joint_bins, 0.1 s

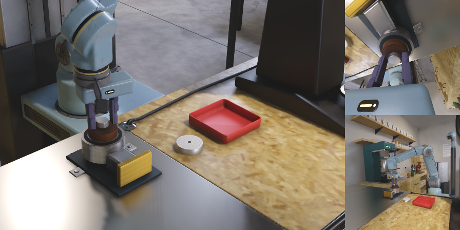R joints 0 29 -49 93 0 81 118, 473 -276 1017, 0 1 -100, -27 -96 0, 34. Torso joints 440. Camera 1244 -851 1597, -60 62 -51, 70 71 3

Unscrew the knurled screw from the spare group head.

127 128 128 129 128 128 129 103 128
